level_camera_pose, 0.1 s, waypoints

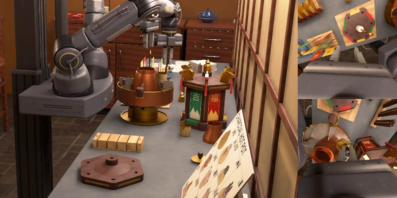R 94 408 1966, -1 100 0, 96 1 28, 12. L 12 390 2268, 0 100 0, -52 0 -85, 44. Base. Camera 651, 1 28 96, 100 -4 0
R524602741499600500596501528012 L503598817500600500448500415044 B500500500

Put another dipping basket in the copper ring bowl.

R523608741499600500596501527008 L503598817500600500447500415044 B500501500
